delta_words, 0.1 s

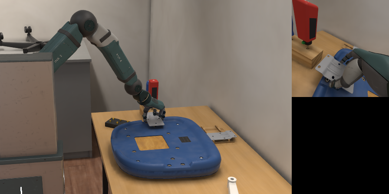R 55 697 1632, -6 95 32, 98 -1 21, 46, tips 15 6 125, 15 88 126, 7 45 63. Base. Camera 787, 1 34 94, 100 -3 0

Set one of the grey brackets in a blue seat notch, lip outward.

R down 7 near 1 tipaway 0 close 15t501512500i502487500m500500500 B500500500
